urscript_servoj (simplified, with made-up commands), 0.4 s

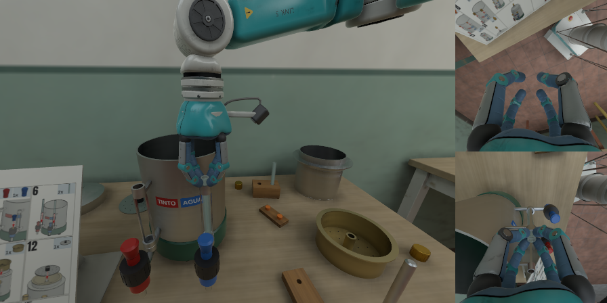R joints 90 51 -88 113 -86 73 150, 397 -145 252, -1 3 -100, -33 94 3, 12, tips 0 -12 123, 13 0 123, 0 14 124, -12 0 123. L joints 61 88 -49 125 -80 92 -42, 354 352 332, 0 -1 -100, -10 -100 1, 30, tips 0 22 123, 22 0 123, 0 -22 123, -22 0 123. Torso joints 503. Base. Camera 156 -47 396, 80 -48 -35, -51 -86 0
right: servoj([1.5674, 0.8909, -1.5388, 1.9799, -1.5031, 1.2753, 2.6117])
right: rq_move(231)
right: set_thumb([0.000, -0.012, 0.123])
right: set_index([0.013, 0.000, 0.123])
right: set_middle([0.000, 0.014, 0.124])
right: set_ring([-0.012, 0.000, 0.123])
left: servoj([1.0570, 1.5306, -0.8565, 2.1903, -1.3929, 1.6019, -0.7409])
left: rq_move(194)
left: set_thumb([0.000, 0.022, 0.123])
left: set_index([0.022, 0.000, 0.123])
left: set_middle([0.000, -0.022, 0.123])
left: set_ring([-0.022, 0.000, 0.123])
set_torso([0.503])
set_base([0.000, 0.000, 0.0000])

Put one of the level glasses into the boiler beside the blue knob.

right: servoj([1.5660, 0.8903, -1.5400, 1.9798, -1.5043, 1.2744, 2.6120])
right: rq_move(206)
right: set_thumb([0.000, -0.019, 0.123])
right: set_index([0.018, 0.000, 0.122])
right: set_middle([0.000, 0.019, 0.123])
right: set_ring([-0.019, 0.000, 0.123])
set_base([0.000, 0.000, -0.0007])
